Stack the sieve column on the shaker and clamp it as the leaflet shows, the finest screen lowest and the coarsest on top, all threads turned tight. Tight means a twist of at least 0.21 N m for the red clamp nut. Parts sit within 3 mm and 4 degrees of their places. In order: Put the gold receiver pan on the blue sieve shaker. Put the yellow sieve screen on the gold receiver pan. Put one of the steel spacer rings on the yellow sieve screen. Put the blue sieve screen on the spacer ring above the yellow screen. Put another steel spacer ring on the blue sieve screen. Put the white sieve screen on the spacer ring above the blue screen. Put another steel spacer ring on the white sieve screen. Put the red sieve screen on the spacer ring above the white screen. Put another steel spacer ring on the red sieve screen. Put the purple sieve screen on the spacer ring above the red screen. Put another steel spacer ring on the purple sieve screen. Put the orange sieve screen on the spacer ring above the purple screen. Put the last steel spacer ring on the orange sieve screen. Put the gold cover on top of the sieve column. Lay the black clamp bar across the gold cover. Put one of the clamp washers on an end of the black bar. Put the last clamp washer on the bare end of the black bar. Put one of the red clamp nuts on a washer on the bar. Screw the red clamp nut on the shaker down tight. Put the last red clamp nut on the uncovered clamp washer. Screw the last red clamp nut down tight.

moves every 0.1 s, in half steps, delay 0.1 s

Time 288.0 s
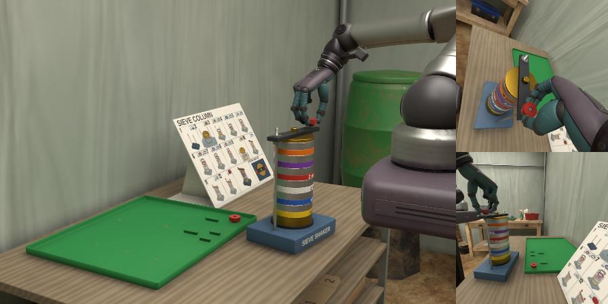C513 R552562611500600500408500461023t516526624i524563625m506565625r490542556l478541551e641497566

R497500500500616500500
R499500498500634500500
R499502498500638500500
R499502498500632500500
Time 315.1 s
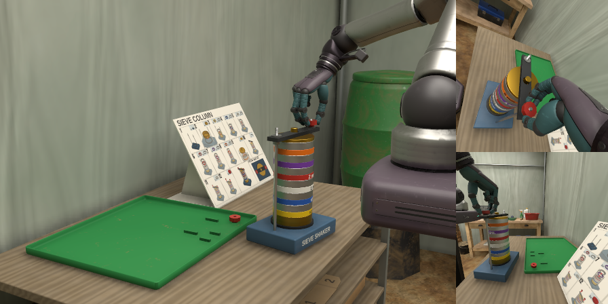C513 R552563612500600500413500451023t515526624i524564625m506565625r490540562l479540556e629484564

R500498497500538500500t502527491i498486496m500487495r500500497l500500498
R500500497500570500500r500500497l500500498
R500498497500600500500t503527491m499486495l500501498
R500500497500620500500r500501498l500501498
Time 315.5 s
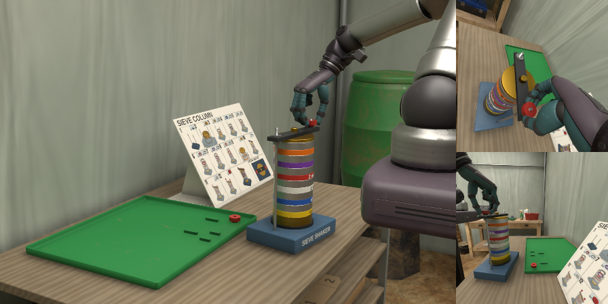C513 R552563611500600500404500473022t514526624i525563625m507564625r490540558l479540553e629481560

R500500497500630500500
R500500497500632500500
R502500496502632499500t504528490r499501499l500501499
R502500496502616499500
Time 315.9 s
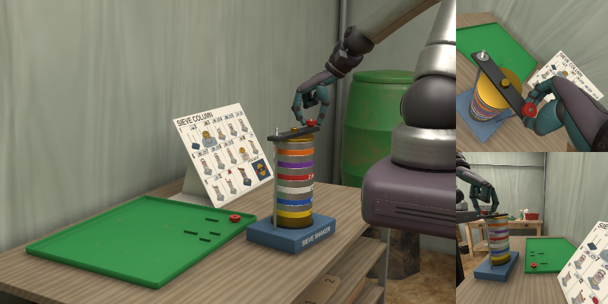C513 R552563612500600499409500541022t514526624i524562625m506564625r491541557l478541552e624466545

R502500496502594499500
R502500496501576502500r500502499e400464442
R502500496501564502500
R502500496500560500500e416482458
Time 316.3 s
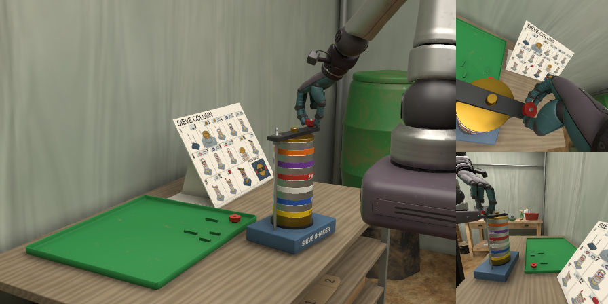C513 R552563612500600500442500582022t514527624i524563625m506564625r490542556l478542551e604456532

R501498494500558500500
R501500494499556498500e426492468
R499500496499556498500
R500500497499556498500
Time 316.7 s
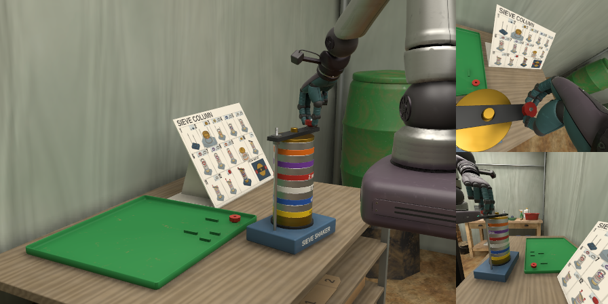C513 R552563612499600500474500597022t513527624i524563625m506565625r490543556l478542551e589453525

R501500494499564498500t506527491i497486495m500485493e444502485
R502498496500578497500
R500498497500592497500
R500498497500608497500
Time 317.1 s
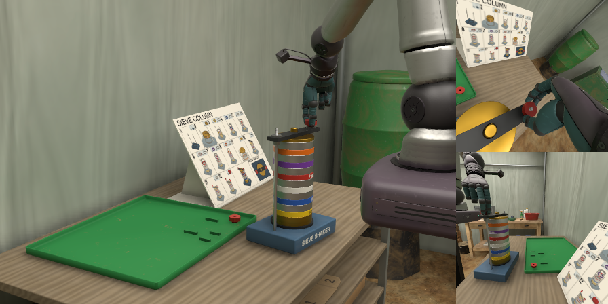C513 R552563612498600499507501600022t514527624i524563625m507565625r490543556l478542551e583454523

R499498496500618497500
R499498496500614497500
R499498496499600496500
R499498496499578496500
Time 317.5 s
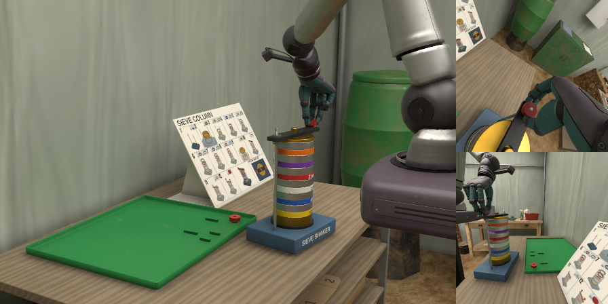C513 R552563612498600500562501578022t513527624i524563625m507566625r490543556l478542551e572456525

R498498494498560497500e464522529
R500498493499538498500t509526491
hold
hold
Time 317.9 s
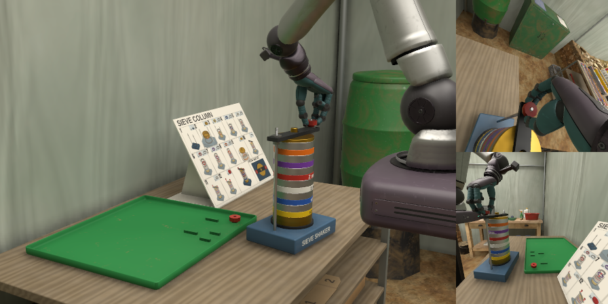C513 R552563612499600501584500554022t511527624i525563625m508566625r490543556l478542551e565460530

Rt511526491m498483493
hold
hold
R498498494499514498500
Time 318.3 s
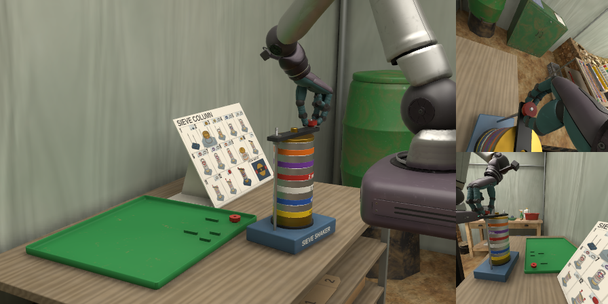C513 R552563612499600501584500554022t512527624i525563625m507566625r490543556l478542551e565460530

R498498494499530498500
R499498496499552498500
R499498496497566500500t511527491
R498498494497562500500
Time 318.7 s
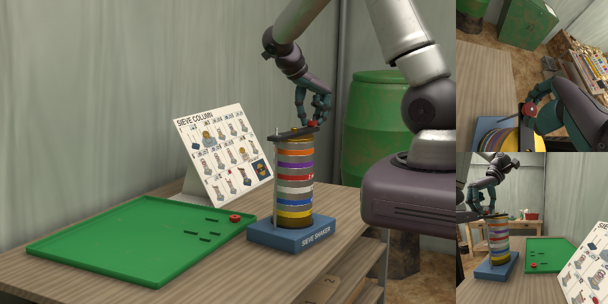C513 R552563612499600501594500534022t513527624i525563625m507566625r490543556l478542551e561463533

R500498493497550500500
R500498493499534498500
R500498493499524498500
Rt513526491
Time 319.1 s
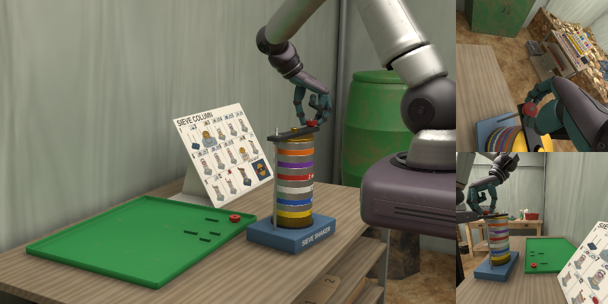C513 R552563612499600501599500513022t512528624i525562625m506566625r490543556l478542551e558465537

hold
hold
R500498493497504500500
hold
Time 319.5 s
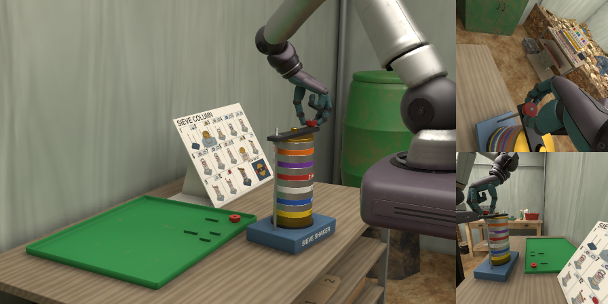C513 R552563612499600501600500510022t512528624i525562625m506566625r490543556l478542551e558466537

hold
Rt511520494i497489496m499487495
Rt504507499i499496499m500495499
Rt500499500i500501500m500501500
Rt500497500i500503500m500503500
Rt500495500i499505500m500505500
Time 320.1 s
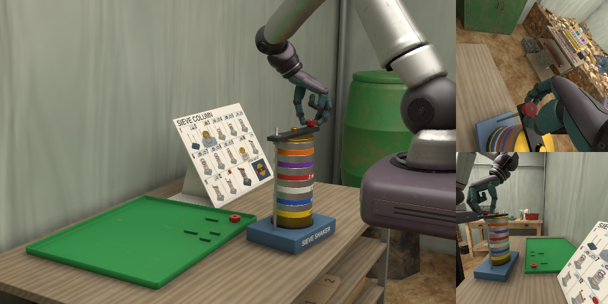C513 R552563612499600500600501509024t512527624i526563625m506567626r490543556l478542551e558466537

Rt502491500i499511500m500509500r500498504l501498502
Rt502494500i498511499m500505500l501497503
Rt502497500i498506500r500498507l500498505
R502500499i499501500
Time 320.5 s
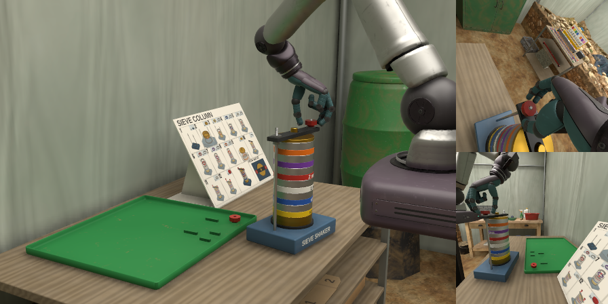C513 R552563611500600500600500508042t514519624i525576625m506575626r490541559l479539554e557466537

Ri500498500r500500504l501500503
Rr500500502l501500502
Ri500499500r500500502
Rr500500502l500500502
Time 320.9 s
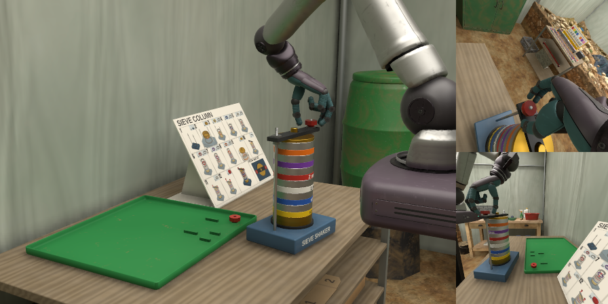C513 R552563611500600500600500509041t514518624i524575625m506575626r490540565l479539558e557466537

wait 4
R503498500
hold
hold
R504488499
R502474499
R496454501
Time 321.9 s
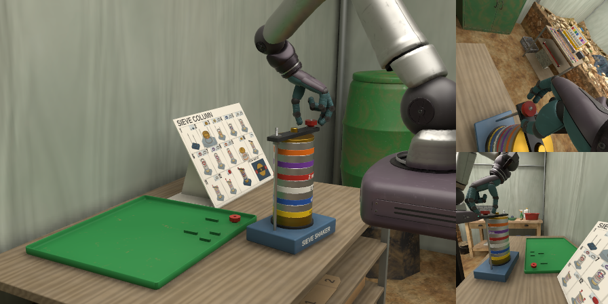C513 R552562612500600500600500509041t514518624i524575625m506575626r490540566l479539559e557466537

R484442502
R457450509
R430468517500498500500t501498500i500503500m500503500
R407504522500496500500e457538532
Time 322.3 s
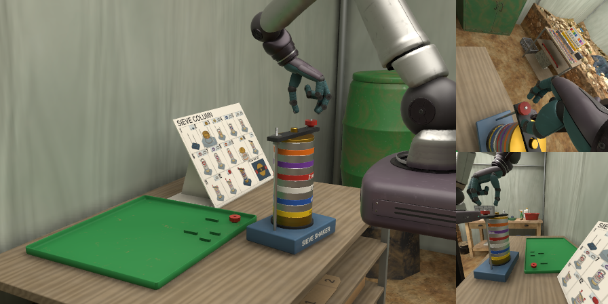C513 R547554613500600500600500509042t515518624i524575625m506575626r490540566l479539559e557466536

R396538525
R400570522500496500500t500499500
R410592520500494500500
R422608516501494502500
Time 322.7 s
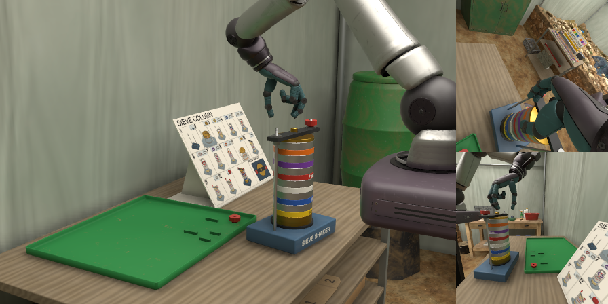C513 R531562617500600499599500511046t515516624i524577625m506578626r490540566l479539559e548475543

R431618514501494502500
R438622511501494502500
R443626510
R444626509501494502500
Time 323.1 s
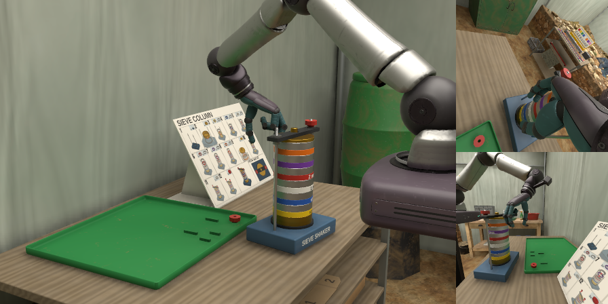C513 R521579619500600500599500514046t515516624i524577625m506578626r490540566l479539559e540484548

R447628509e455596536
R447628509501494502500e459602535
R452630509
R453628507500494500500
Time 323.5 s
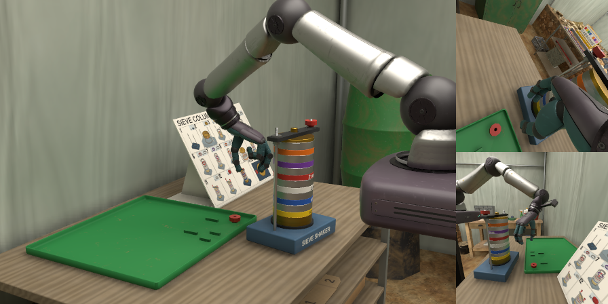C513 R511602621500600500599500517046t515516624i524577625m506578626r490540566l479539559e531504554

R456624508
R462610506
R471594504501498502500
R481568502
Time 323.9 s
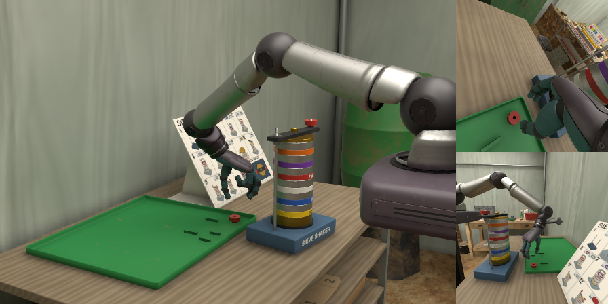C513 R504621622501600500598499519046t515516624i524577625m506578626r490540566l479539559e526521558

R490546500
R494526499
hold
R502504499
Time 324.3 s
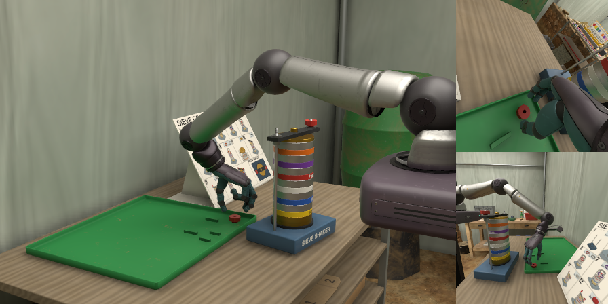C513 R503627622500600500598500519046t515516624i524577625m506578626r490540566l479539559e526527558

hold
hold
R502500499500492500500
R502502499500484500500
R503504498500474500500
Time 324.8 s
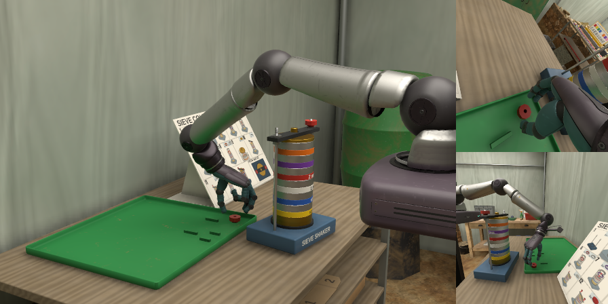C513 R503627622500600500598500521046t515516624i524577625m506578626r490540566l479539559e526527558

R503506498500468500500
R503514498500466500500
R503520498500468500500
R503526498
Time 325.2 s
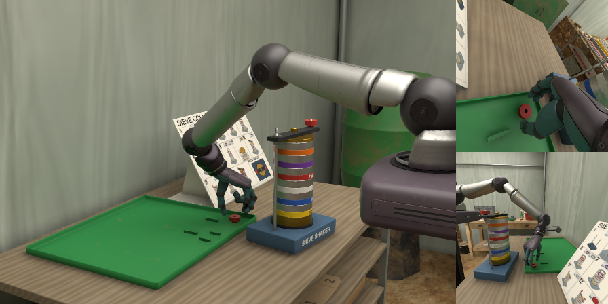C513 R503629622500600500593500537046t515516624i524577625m506578626r490540566l479539559e525524556

R503526498
hold
R502510499
hold
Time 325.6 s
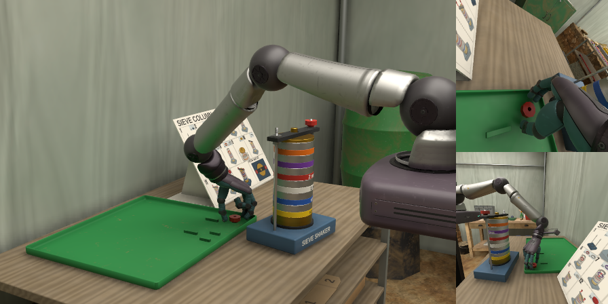C513 R503633622500600500590500543046t515516624i524577625m506578626r490540566l479539559e524524555

hold
hold
Rt500505500i500495500m500495500
hold
Rt500505500i500495500m500494500
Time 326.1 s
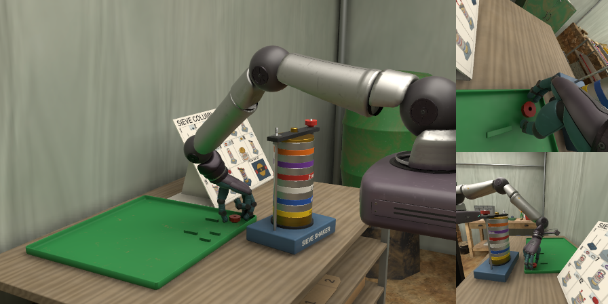C513 R503633622500600500590500543041t515519624i524575625m506575626r490540566l479539559e524525555

Rt500504500i500495500m500494500
Rt500503500i500495500m500494500
Rt500503500i500495500m500494500
Rt500504500i500495500m500494500
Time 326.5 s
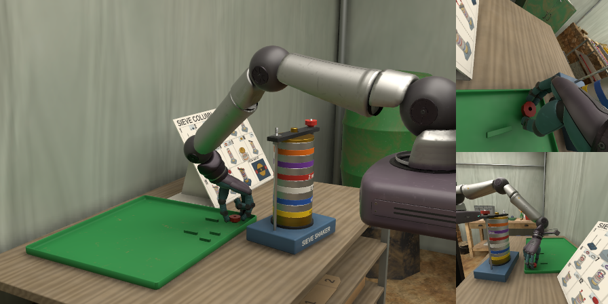C513 R503633622500600500590500543029t515524624i524568625m506567626r490540566l479539559e524525555

Rt500504500i500495500m500494500
Rt500499500i500495500m500499499
Rt500505499i499499499m500498498
Rt501512497i499497498m500495497r500500498l500501498
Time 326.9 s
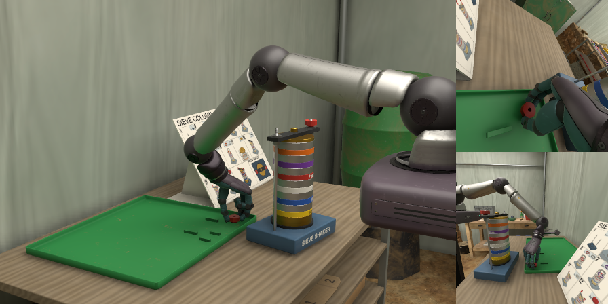C513 R503633622500600500590500543026t515523625i524564625m506564625r490540566l479539559e524525555

Rt501517496i499495498m500493498r500500497l501500497
R503494500r500500497l501500497
R503488500i499493499r500500497l501501498
R503478500m500492497r500500497l501500498
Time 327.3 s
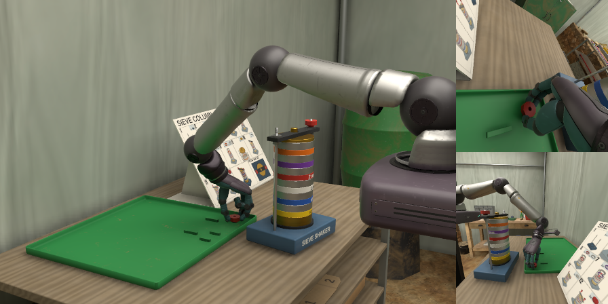C513 R503632622500600500590500543023t516526624i524565625m506564626r490540563l479540556e524524555

R502466499r500500497l500500498
R502460499
R502462499t501515496i498492498r500500497l500500498
R502472499t501516496l500501498e507480502
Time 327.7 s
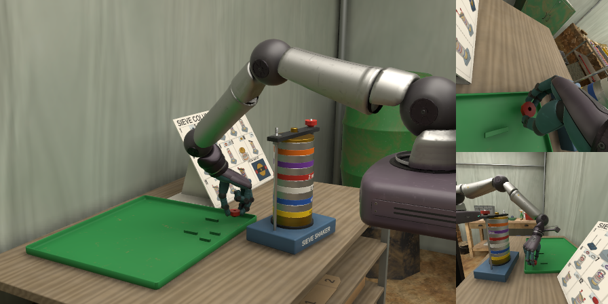C513 R503627622500600500590500543023t515526624i524565626m507564625r490540559l479540554e524520554

Rr500501498l500501498
Rm499492497r500501498
hold
Rr499501499l500501499
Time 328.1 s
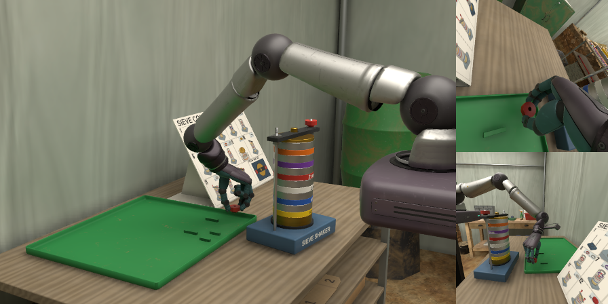C513 R503625622500600500590500543023t515526624i523565626m506563625r491541557l479541552e525519555

hold
hold
R502484499500496500500i499492497r500502499
R502468499500492500500
R503450498500482500500
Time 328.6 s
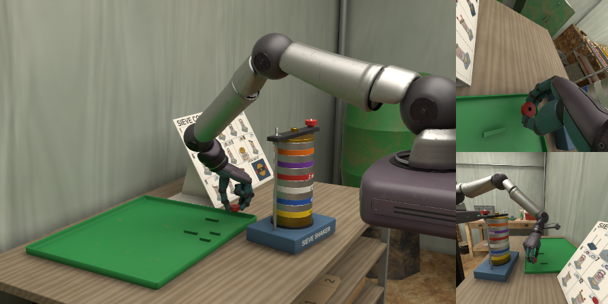C513 R503624622500600500589500545023t515526624i523565625m506563625r490543556l478542551e525517554

R505440496500470500500
R504440495501460502500
R504446495501454502500
R504454495500450500500
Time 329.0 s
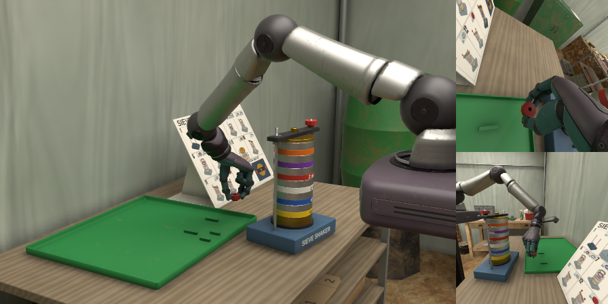C513 R503615621500600500580500561023t515526624i523565625m506563625r490543556l478542551e527506550

R504460495500450500500
R504464495500450500500
R505464494500450500500
R504466492502448499500
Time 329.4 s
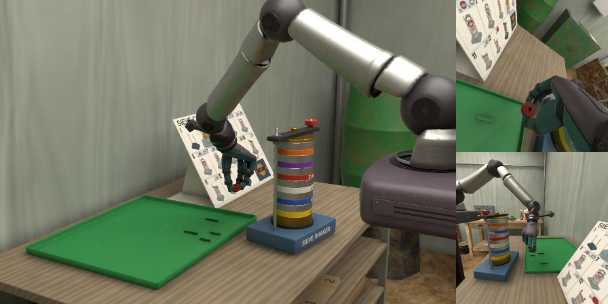C513 R504609621500600500560500580023t515526624i523565625m506563625r490543556l478542551e529496546

R504466492502448499500e528448484
R504466492501450502500e530450487
R507466492501450502500
R507466492500450500500
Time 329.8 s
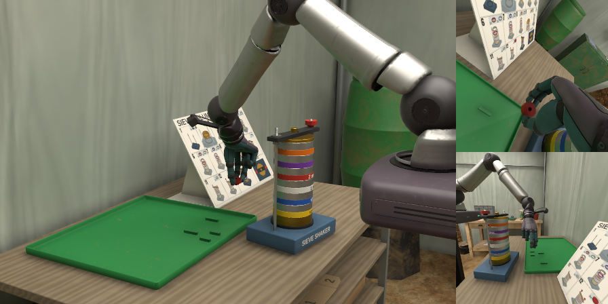C513 R504603620500600501535500594023t515526624i523565625m506563625r490543556l478542551e534488543

R506468491500450500500t500516496
R506468491500450500500
R506468491501450502500
R507466490501450502500
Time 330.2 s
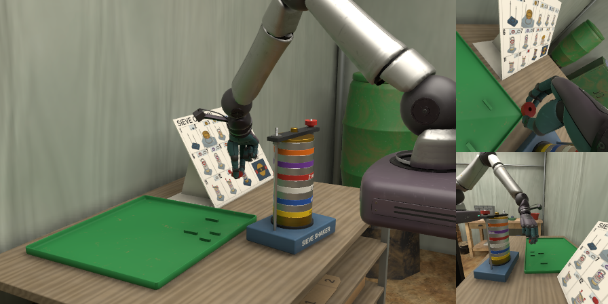C513 R504599618500600501511499599023t515526624i523565625m506563625r490543556l478542551e538483542

R507466490500450500500
R507466490500450500500
R507468490500448500500
R509470488498448501500
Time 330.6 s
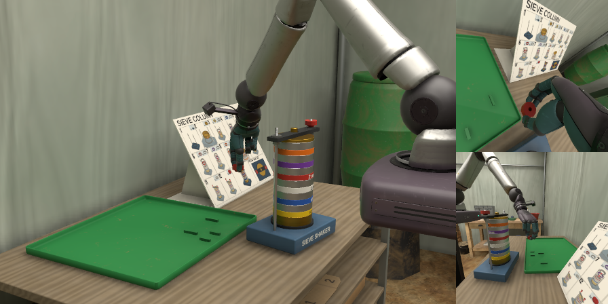C513 R505594617499600501484499599023t515526624i523565625m506563625r490543556l478542551e544476541

R508470487498450501500
R508468487500450503500
R509470486501450502500
R509470486501450502500
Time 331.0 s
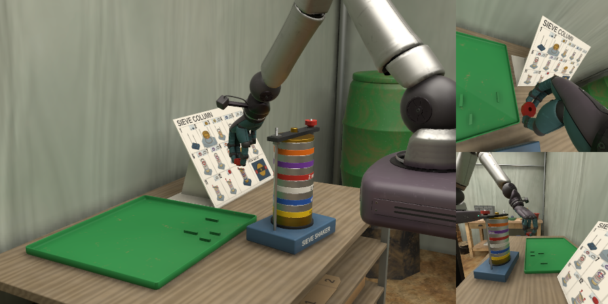C513 R506589615499600500454500589023t515526624i523565625m506563625r490543556l478542551e558470546

R509470486500450500500
R509470486500448500500
R509468486501448502500
R509468486500448503500
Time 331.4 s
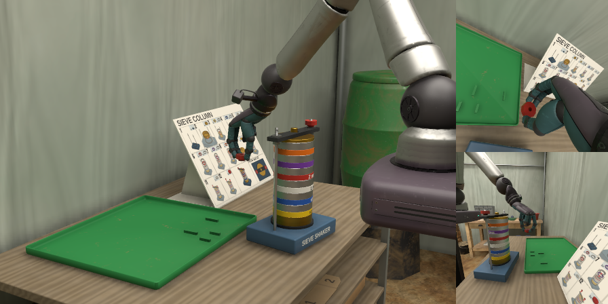C513 R508585612500600500431500573023t515526624i523565625m506563625r490543556l478542551e579470558

R508466484500450503500
R508466484500450503500
R510466483500450503500
R508468481500448503500
